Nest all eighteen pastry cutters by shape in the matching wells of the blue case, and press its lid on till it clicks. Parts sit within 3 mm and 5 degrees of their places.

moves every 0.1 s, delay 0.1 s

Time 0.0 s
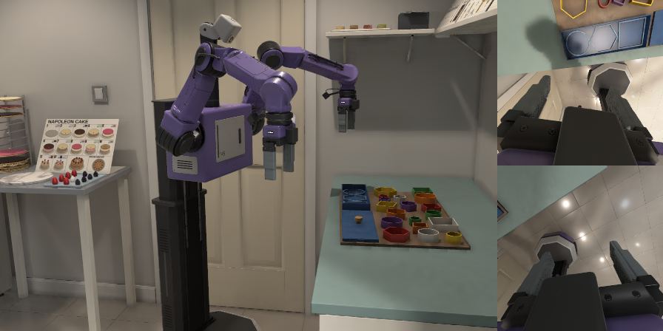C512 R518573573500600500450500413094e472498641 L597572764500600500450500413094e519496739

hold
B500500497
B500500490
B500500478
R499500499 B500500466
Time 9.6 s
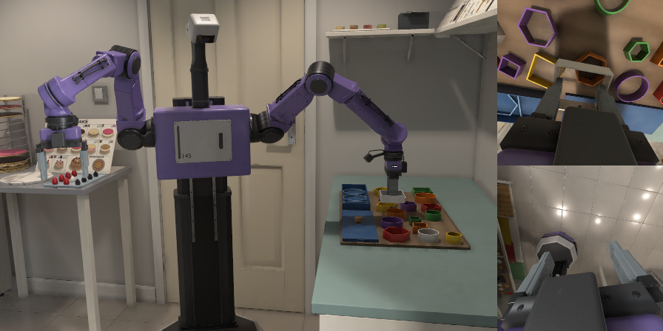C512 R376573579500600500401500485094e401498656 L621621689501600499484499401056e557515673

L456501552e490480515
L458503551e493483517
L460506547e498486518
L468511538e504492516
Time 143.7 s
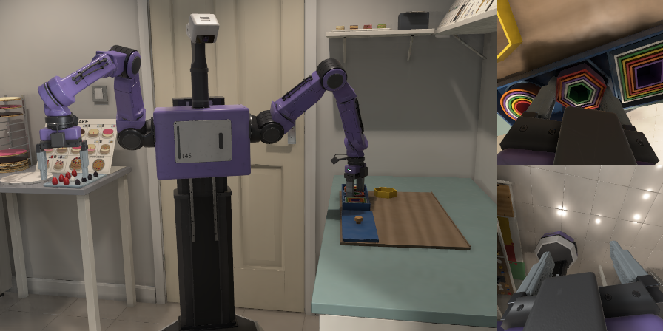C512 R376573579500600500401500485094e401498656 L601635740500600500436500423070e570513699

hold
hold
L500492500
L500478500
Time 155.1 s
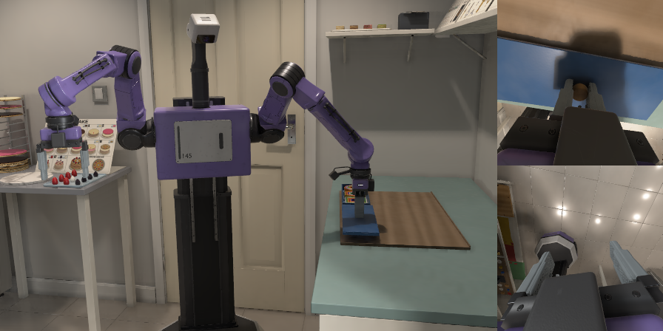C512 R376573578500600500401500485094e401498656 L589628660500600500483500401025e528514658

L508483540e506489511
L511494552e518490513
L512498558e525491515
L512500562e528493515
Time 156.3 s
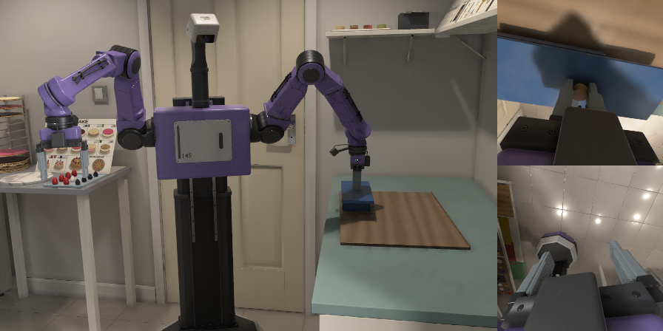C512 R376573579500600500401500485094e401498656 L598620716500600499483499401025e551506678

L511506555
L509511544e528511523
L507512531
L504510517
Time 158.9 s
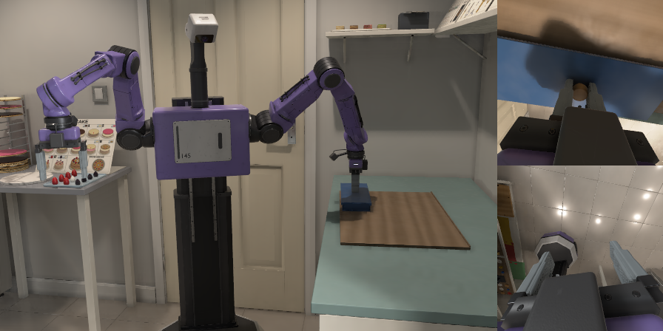C512 R375574579500600500401500485094e401498656 L601629740501600500483501401025e568512694

hold
L500512500
hold
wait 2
L500506500
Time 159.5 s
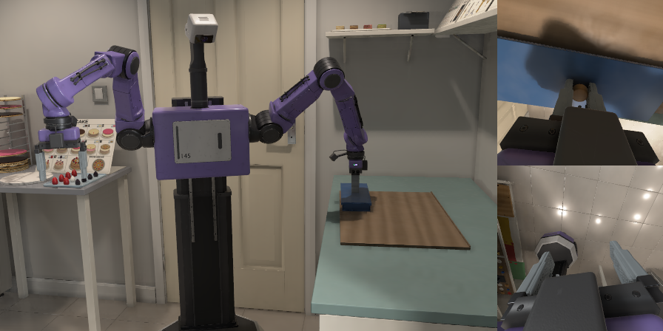C512 R375574579500600500401500485094e401498656 L601629740501600500483501401025e568513694

L500502500
L500499500
L500496500
hold
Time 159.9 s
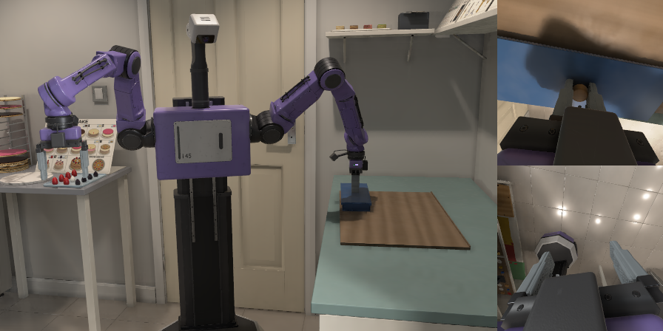C512 R376573579500600500401500485094e401499656 L601629740500600501483501401025e568512694

hold
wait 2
L499498500
L499500500500500500525
hold
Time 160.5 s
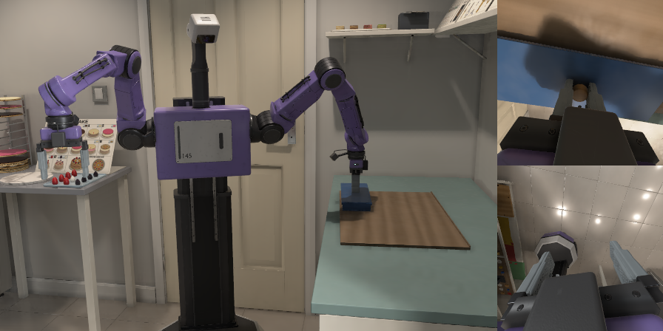C512 R376573579500600500401500485094e401498656 L602629740500600500483500401025e568512694

hold
hold
L500499500500500500540
L500489500500500500540
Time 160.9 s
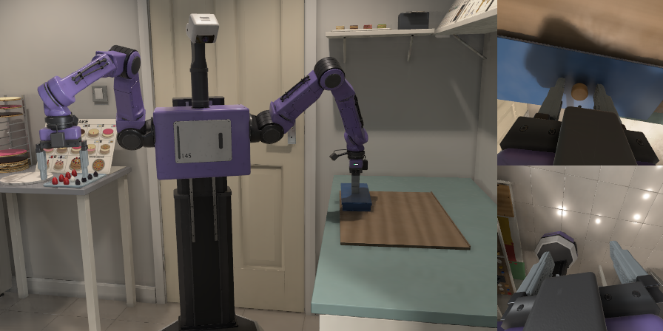C512 R376573579500600500401500485094e401498656 L601629740500600500483500401050e568512694

L499475500500500500514
L497458501e477485485
L493448502e470482482
L488444502e466482482
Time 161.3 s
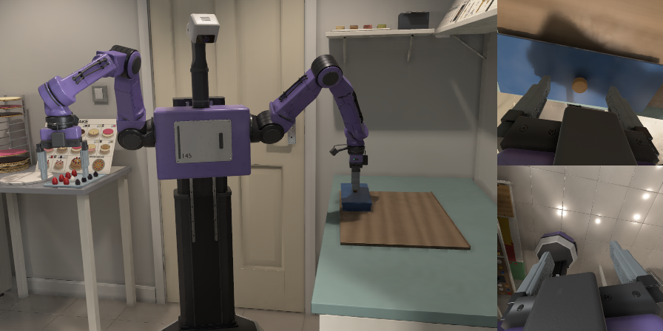C512 R376573579500600500401500485094e401498656 L601622740500600500483500401094e564509691

L484447503e466483485
L483457503e471486489
L485470503e479491492
L490484502
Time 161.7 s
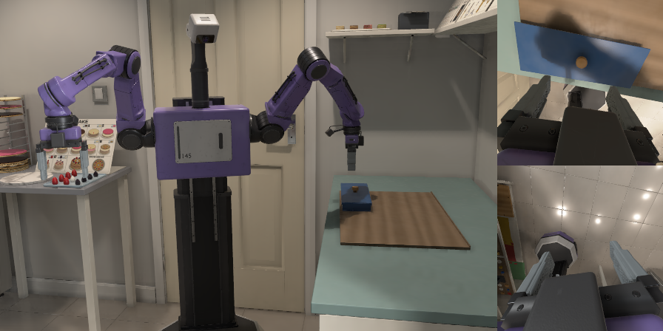C512 R376573579500600500401500485094e401498656 L596603740501600500483500401094e552503685

hold
hold
hold
hold
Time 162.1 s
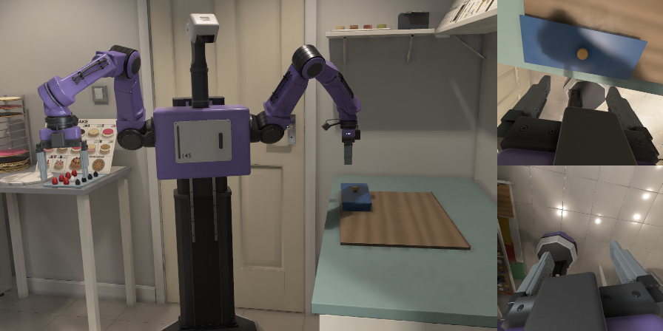C512 R376573579500600500401500485094e401498656 L594599741500600500483500401094e549502684

hold
hold
hold
hold
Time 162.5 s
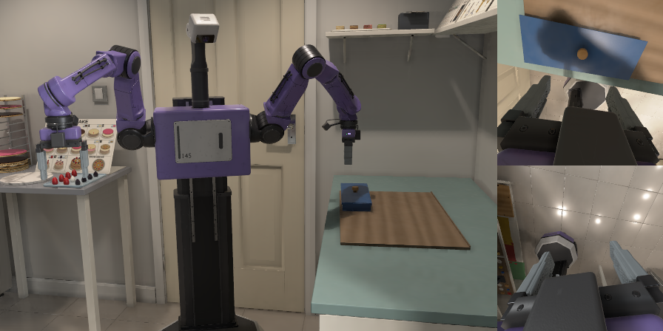C512 R376573579500600500401500485094e401498656 L594599741500600500483500401094e549502684

hold
hold
hold
hold
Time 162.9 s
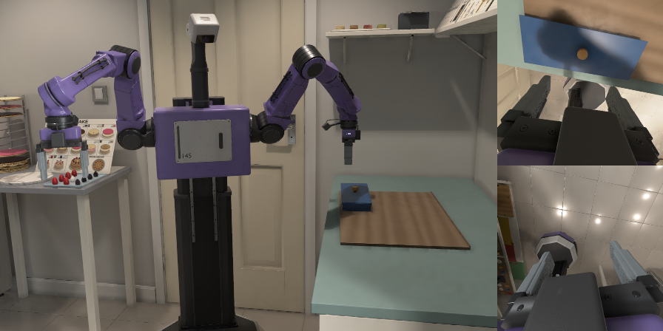C512 R376573579500600500401500485094e401498656 L594599741500600500483500401094e549502684

done
